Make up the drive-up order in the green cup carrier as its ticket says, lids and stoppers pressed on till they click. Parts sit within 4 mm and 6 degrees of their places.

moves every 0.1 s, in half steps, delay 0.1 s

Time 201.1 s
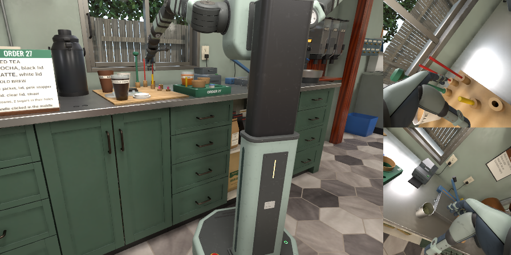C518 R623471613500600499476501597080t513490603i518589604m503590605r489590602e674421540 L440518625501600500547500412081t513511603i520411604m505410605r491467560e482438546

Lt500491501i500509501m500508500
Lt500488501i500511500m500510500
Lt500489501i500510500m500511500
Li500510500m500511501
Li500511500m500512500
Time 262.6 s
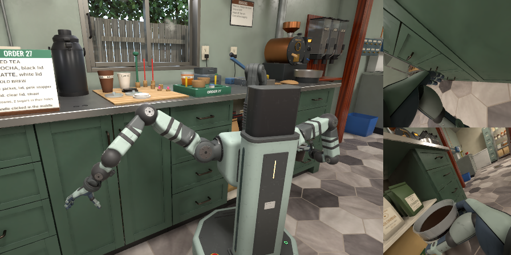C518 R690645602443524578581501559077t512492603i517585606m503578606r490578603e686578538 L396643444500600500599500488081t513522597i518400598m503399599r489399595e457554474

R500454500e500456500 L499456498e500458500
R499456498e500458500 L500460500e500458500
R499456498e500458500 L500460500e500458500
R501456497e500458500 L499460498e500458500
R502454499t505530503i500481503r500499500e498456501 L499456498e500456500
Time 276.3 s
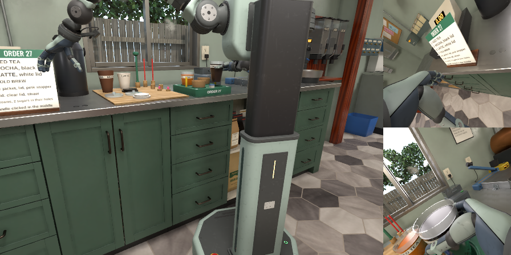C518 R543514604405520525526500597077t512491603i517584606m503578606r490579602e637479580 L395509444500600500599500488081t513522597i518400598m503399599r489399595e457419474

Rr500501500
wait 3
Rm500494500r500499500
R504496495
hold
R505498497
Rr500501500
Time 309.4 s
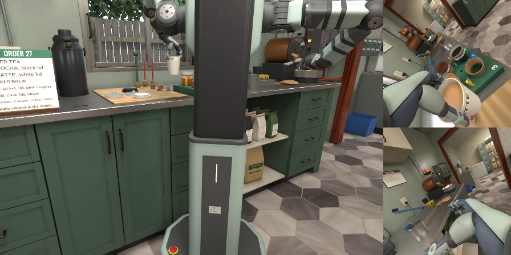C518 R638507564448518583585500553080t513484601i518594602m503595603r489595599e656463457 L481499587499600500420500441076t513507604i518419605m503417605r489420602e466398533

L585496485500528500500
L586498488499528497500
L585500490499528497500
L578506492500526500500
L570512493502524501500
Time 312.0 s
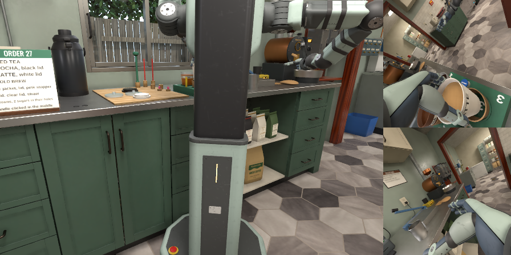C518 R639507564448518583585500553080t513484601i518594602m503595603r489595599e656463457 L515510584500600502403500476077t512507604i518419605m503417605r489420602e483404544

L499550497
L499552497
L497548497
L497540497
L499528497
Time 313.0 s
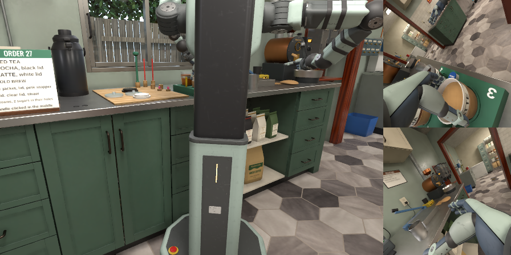C518 R639507564448518583585500553080t513484601i518594602m503595603r489595599e656463457 L515528584500600502403500476076t512507604i518419605m503417605r489420602e483417556

hold
Lt500483503i499509501m501506500r500503500
L497500497t499500500i500500501m500500501r500500501
Lt500501500i500499500m500499500r500499500
hold
Lt500499500i500501500m500499500r500499500
Lt500500499i500499500m500499500r500499500
Lt500504497i500496500m500495500r500495500
Lt501511493i500488496m500489496r500489498
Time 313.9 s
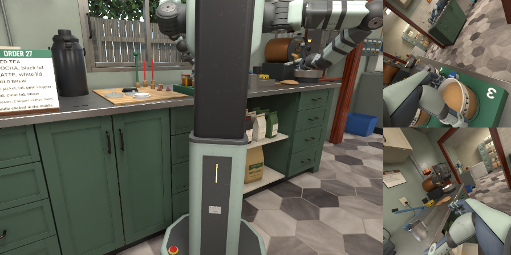C518 R639507564448518583585500553080t513484601i518594602m503595603r489595599e656463457 L515528584500600502403500476081t512510603i518415605m503415606r489418602e483417556

Lt499510495i500485494m500489496r500486496
Lt500507497i500490495
L498494499t500502500i500497498
L499476497t501499501i500502500
L497454497t501498501
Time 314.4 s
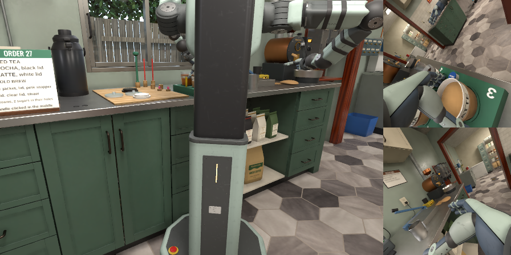C518 R639507564448518583585500553080t513484601i518594602m503595603r489595599e656463457 L515527584500600502403500476081t512520598i518402600m503403602r489403598e483417556

L488442498t500498501
L475442500501498498500
L440458504501496498500
L407476508500494500500
L388492510500492500500
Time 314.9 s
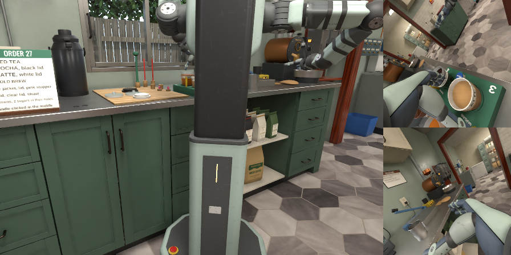C518 R639507564448518583585500553080t513484601i518594602m503595603r489595599e656463457 L507515584500600503403501474081t512518599i518404600m503403602r489403598e479408548

L383500511500492500500
L382508508498492499500
L384512509498492499500
L384516507499492502500
L384518509499492502500
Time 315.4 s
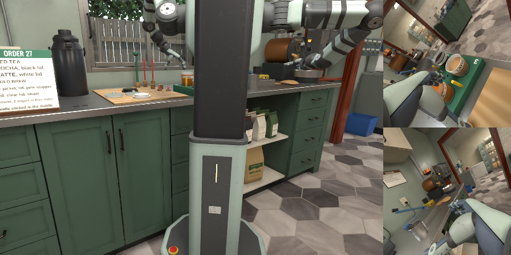C518 R638507564448518583585500553080t513484601i518594602m503595603r489595599e656463457 L477516587500600502405501467081t512518599i518404600m503403602r489403598e461410547

L386520509500492500500
L386522509500492500500
L384524509500492500500
L386526509500492500500
L388528508500492500500
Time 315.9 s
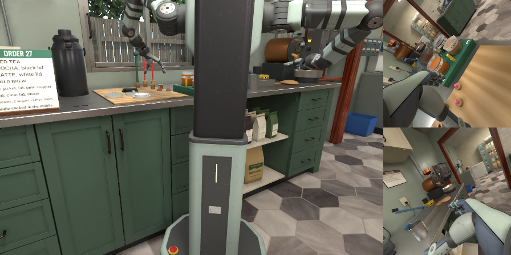C518 R638507564448518583585500553080t513484601i518594602m503595603r489595599e656463457 L447522590500600501408501461081t512518599i518404600m503403602r489403598e443420546

L388530508500492500500
L390534509500492500500
L396536509499492502500
L412536507499492502500
L429534506500494500500
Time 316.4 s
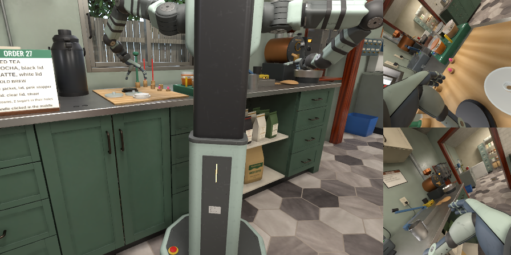C518 R638507564448518583585500553080t513484601i518594602m503595603r489595599e656463457 L419530593500600501411500455081t512518599i518404600m503403602r489403598e426438541

L453530504
L473524500
L490512499501498503500
hold
hold
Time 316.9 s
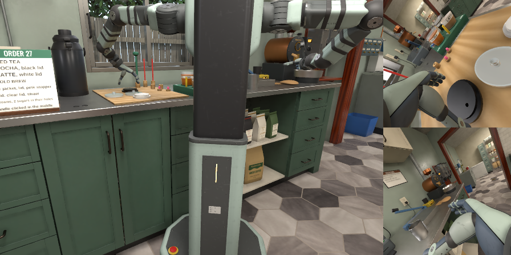C518 R638507564448518583585500553080t513484601i518594602m503595603r489595599e656463457 L410537594500600500412500452081t512518599i518404600m503403602r489403598e420452538

L503498499
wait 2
L503500499
L505500497
L505498497
hold
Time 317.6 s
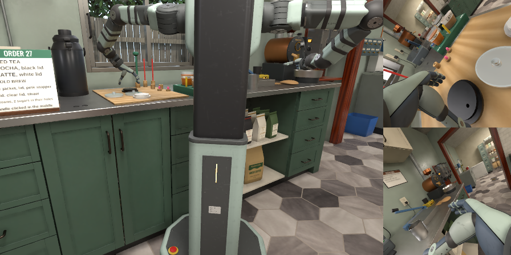C518 R638507564448518583585500553080t513484601i518594602m503595603r489595599e656463457 L410537594500600501412500452081t512518599i518404600m503403602r489403598e421452539

hold
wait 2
Lt500498501i500502501m501501500r500507502
Lt500496503i501505503m501503502r500534500
Lt500494503i502506504m502506503r501557482
Lt500494503i502505503m502506503r502554461
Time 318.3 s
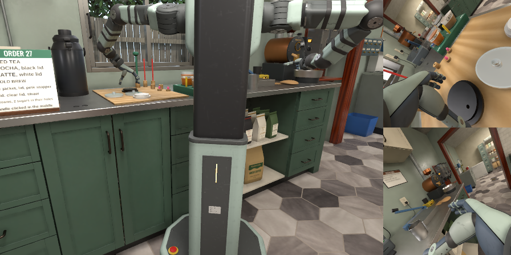C518 R638507564448518583585500553080t513484601i518594602m503595603r489595599e656463457 L411537594500600501412500452081t512516601i518406602m504405603r489423601e421451539

Li501504502r505531461
Lr503508474
Lr500501489
Lr500500495
L501506498
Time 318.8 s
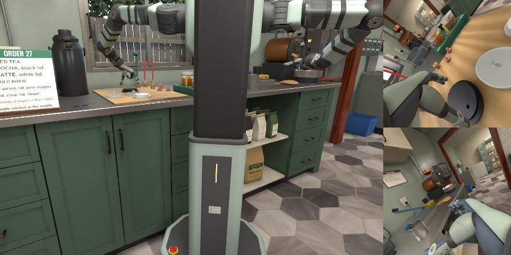C518 R638507564448518583585500553080t513484601i518594602m503595603r489595599e656463457 L411537594500600501412500452081t512511603i520411604m506410605r492466558e421451539

L499522497498502499500
L497532497r500500499
L499532497
L501524498
L501516498
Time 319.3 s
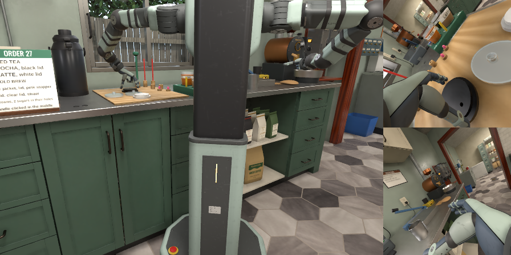C518 R638507564448518583585500553080t513484601i518594602m503595603r489595599e656463457 L410543594500600499412500453081t512511603i520411604m506410605r492466556e420457539

L501508498
L501502498
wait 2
L501500496
L501504496m499500500
L501506498
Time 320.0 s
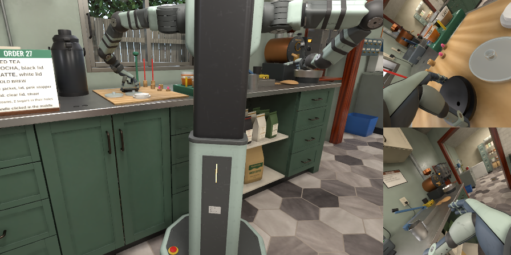C518 R638507564448518583585500553080t513484601i518594602m503595603r489595599e656463457 L410545594500600500412500453081t512511603i520411604m506410605r492466555e420459539

L501498498m499501501
Lm500501501
hold
hold
hold
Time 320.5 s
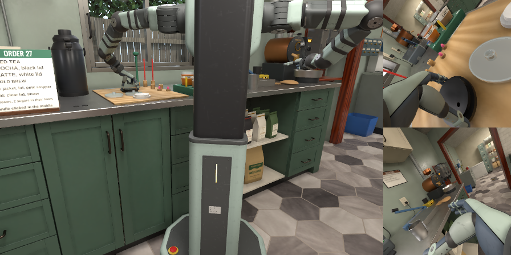C518 R638507564448518583585500553080t513484601i518594602m503595603r489595599e656463457 L411545594500600500412500453081t512511603i520411604m505410605r492466555e420459539

hold
L499498497502498501500t501498501i500503501m500501500
Lt500495502i500506501m500505500
L499498497t500492502i500509501m500508500
Lt500496501i500501500m500511500
Lt500493502i500503501m500502500
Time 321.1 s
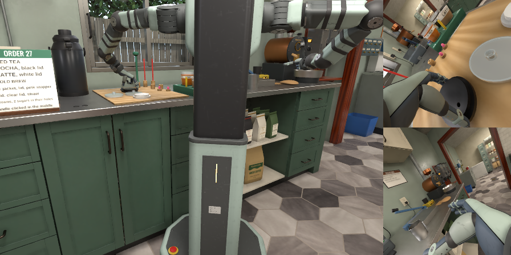C518 R638507564448518583585500553080t513484601i518594602m503595603r489595599e656463457 L410545594500600501412500452081t512509603i520416605m505415605r492466555e420459539

Lt500491503i500503502r500500498
Lt500488503i500507501m500502500
Lt500488503i500508501m500504501r500500497
L501496498t501488503i499509501m500505501
L501482498t501486503m500506501r500500498
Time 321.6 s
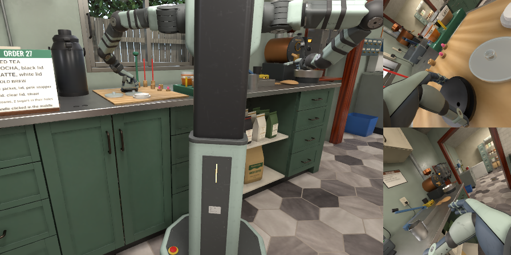C518 R638507564448518583585500553080t513484601i518594602m503595603r489595599e656463457 L410545594500600501412500452079t512508604i520416605m505415605r492466553e420459539

L501466498t501485503i499508501m500507500r500500498
L503462499
L503468497t500483503i499510501m500508500r500499498
L503482497
L501492498t500481503i499511502m500510501r500499498
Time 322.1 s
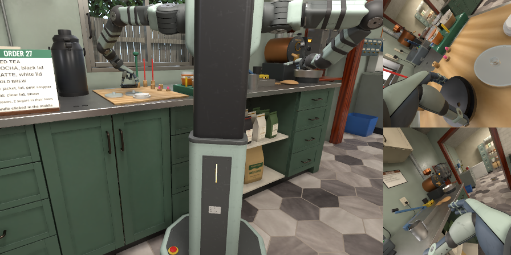C518 R638507564448518583585500553080t513484601i518594602m503595603r489595599e656463457 L410538594500600501412500452078t513507604i520417605m505415605r492466550e420453539

Lt500480503m501510500
Lt500478503i499512502m501511500r500499498
L503496499
L510480501500498500500
L525462506501494498500
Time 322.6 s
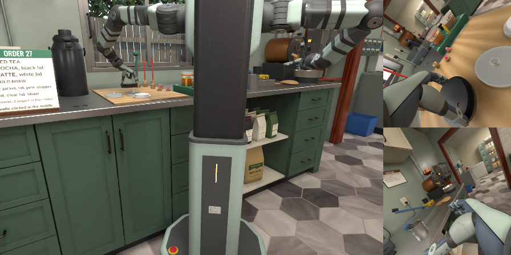C518 R638507564448518583585500553080t513484601i518594602m503595603r489595599e656463457 L410537594500600500412500452078t512506604i520417605m505415606r492464548e420452539

L551450512501484498500
L574446519500476500500
L587448524499470502500
L595454526500468500500t502478503r499500499
L596460527500468500500
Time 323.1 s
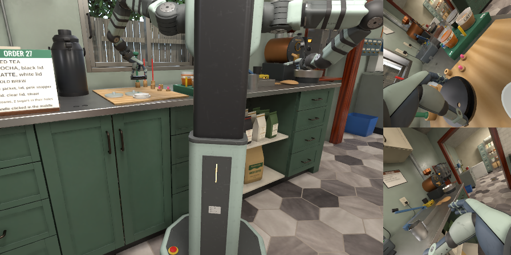C518 R638507564448518583585500553080t513484601i518594602m503595603r489595599e656463457 L427525599500600500423500436078t512506604i520417606m505415606r492464548e429433542

L596466527500468500500
L598468527501468498500
L600470528501466498500
L602472531500466500500
L602472531500468500500
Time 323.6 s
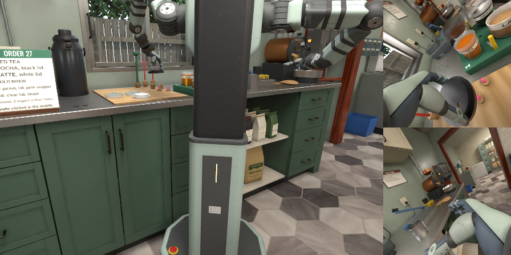C518 R638507564448518583585500553080t513484601i518594602m503595603r489595599e656463457 L452517607500600501446500416078t513506605i520417605m505415606r491464547e446417545

L602474529501468498500
L600476528501466498500
L600476530500466500500
L602476531500466500500
L602480529501466498500
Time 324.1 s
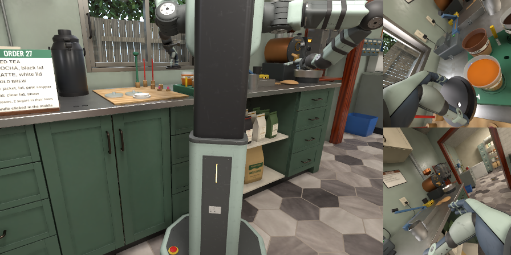C518 R638507564448518583585500553080t513484601i518594602m503595603r489595599e656463457 L479511615499600500473500404078t513506605i520417605m505415606r491464547e469408547

L602482531501464498500
L600482530501464498500
L600484530501466498500
L598486529501466498500
L592488528500468500500e574530505
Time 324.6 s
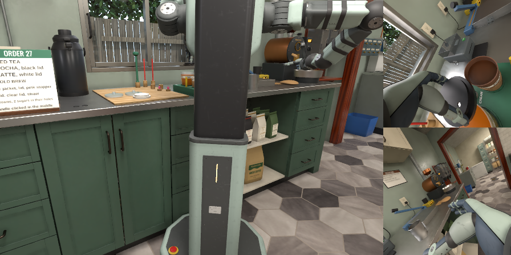C518 R639507564448518583585500553080t513484601i518594602m503595603r489595599e656463457 L506506623500600500503500400078t513506605i520417605m505415606r491464547e494408547

L581494524500472500500e551532512
L565498519501476498500e529534520
L544502514501482498500e517530520
L527506509500490500500e512524514
L510504501
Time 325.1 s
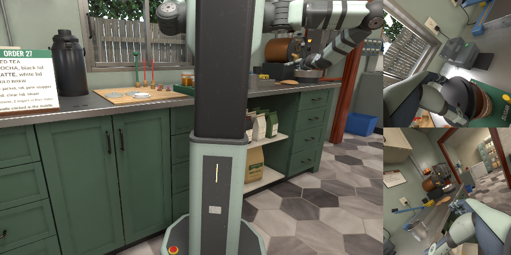C518 R639507564448518583585500553080t513484601i518594602m503595603r489595599e656463457 L524506629500600500525500403078t513506605i520417605m505415606r491464547e506416550

hold
L497498497
Lt501479502i499513501m500512500
hold
hold
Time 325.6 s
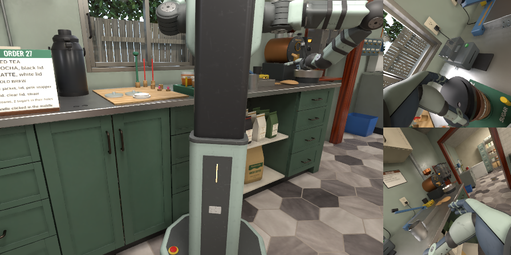C518 R639507564448518583585500553080t513484601i518594602m503595603r489595599e656463457 L525506629500600500525500403078t513507604i520417605m505415606r491464547e507417551

L496500499
L494500498
L492498498
L494498498
hold
L499500497500498500500
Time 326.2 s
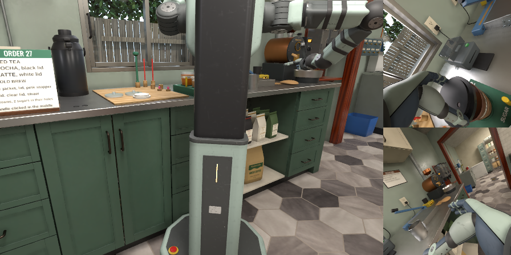C518 R639507564448518583585500553080t513484601i518594602m503595603r489595599e656463457 L524506629500600500525500403078t513507604i520418605m505415606r491464547e506417551

hold
hold
hold
hold
L500514500499500504500e505518512
L504528501497500510500e508532520
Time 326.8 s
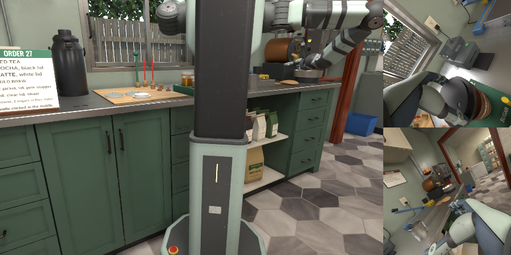C518 R639507564448518583585500553080t513484601i518594602m503595603r489595599e656463457 L524507629500600500526500403078t513507604i520418605m505415606r491464547e507417551

L504536501497500510500
L500530500
L496522499
L497516497
L497514497
